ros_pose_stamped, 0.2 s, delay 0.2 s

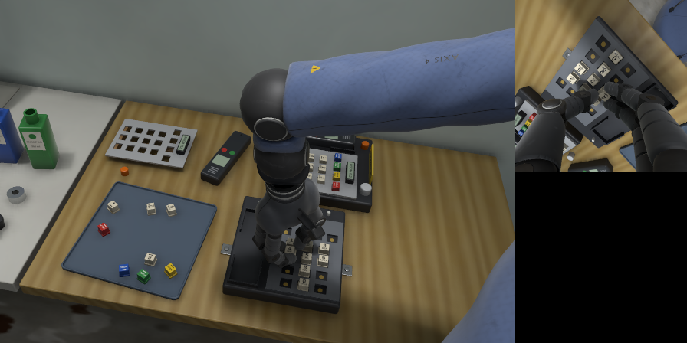R 616 -151 69, 15 -14 -98, -70 69 -20, 8, tips 0 -15 177, 15 14 178, -15 15 178. Base. Camera 63 -184 806, 69 13 -71, 25 -97 6
pose: {position: {x: 0.6160, y: -0.1508, z: 0.0691}, orientation: {x: -0.384, y: 0.917, z: -0.092, w: 0.044}}
gripper: {position: 0.0075}
thumb: {thumb_x: 0.0000, thumb_y: -0.0153, thumb_z: 0.1769}
index: {index_x: 0.0152, index_y: 0.0142, index_z: 0.1780}
middle: {middle_x: -0.0152, middle_y: 0.0152, middle_z: 0.1779}
base: {forward: 0.0000, left: 0.0000, turn_left: 0.000}

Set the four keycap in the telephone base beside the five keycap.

pose: {position: {x: 0.6144, y: -0.1505, z: 0.0635}, orientation: {x: -0.406, y: 0.905, z: -0.111, w: 0.061}}
gripper: {position: 0.0000}
thumb: {thumb_x: 0.0000, thumb_y: -0.0127, thumb_z: 0.1760}
index: {index_x: 0.0152, index_y: 0.0126, index_z: 0.1777}
middle: {middle_x: -0.0152, middle_y: 0.0124, middle_z: 0.1769}
